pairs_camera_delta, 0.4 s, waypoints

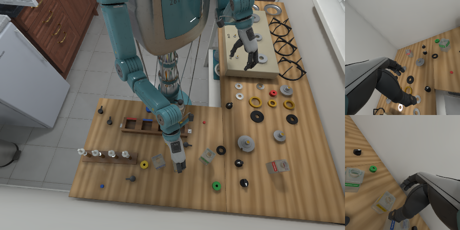R 23 176 707, -1 43 90, 21 88 -42, 74, tips 15 2 124, 24 91 126, 6 91 125. L 293 -236 731, -1 43 90, -60 -72 34, 74, tips 15 -2 125, 24 -91 126, 6 -91 125. Base. Camera 893, 1 -43 -90

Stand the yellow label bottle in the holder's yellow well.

R: position x=+3 y=+13 z=+30 grip=-1 thumb thumb_x=+1 thumb_y=+0 thumb_z=+0 index index_x=+0 index_y=-1 index_z=-1 middle middle_x=+0 middle_y=+0 middle_z=+0 | L: position x=+1 y=+0 z=+0 grip=+1 thumb thumb_x=+0 thumb_y=+0 thumb_z=+0 index index_x=+0 index_y=+0 index_z=+0 middle middle_x=+1 middle_y=+0 middle_z=+0 | base forward=+0 left=+0 turn_left=+0.0
